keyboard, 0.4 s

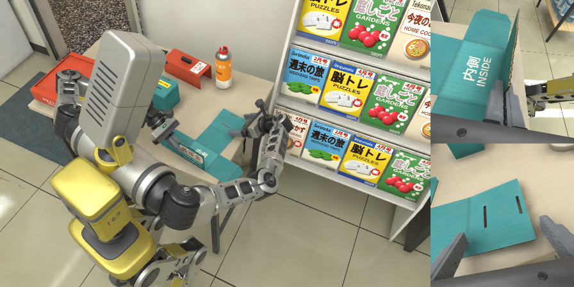R 75 1127 942, -69 56 46, 58 6 81, 101. L -146 1097 803, 62 64 -45, -59 0 -81, 1. Base. Camera 1146, -1 80 60, 100 2 0

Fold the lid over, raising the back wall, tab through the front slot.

R> a6 r1 s10 L> z2
